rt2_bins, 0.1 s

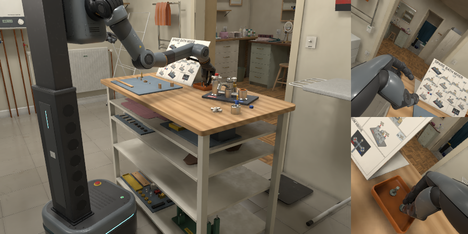R 643 -371 891, -1 0 -100, 100 8 -1, 1, tips 16 34 124, 24 50 125, 6 54 125, -13 41 61. L 587 358 1109, 19 -91 -38, -98 -21 0, 19, tips 17 -22 124, 26 -71 125, 6 -44 75, -13 -40 67. Base. Camera -808 -1314 1288, 73 60 -34, 63 -78 -1

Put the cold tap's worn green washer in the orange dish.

0 128 128 128 128 128 128 231 128 126 128 128 131 128 128 130 128 128 128 128 128 128 128 128 128 128 204 128 128 128 128 128 128 128 128 128 128 128 128 128 128 128
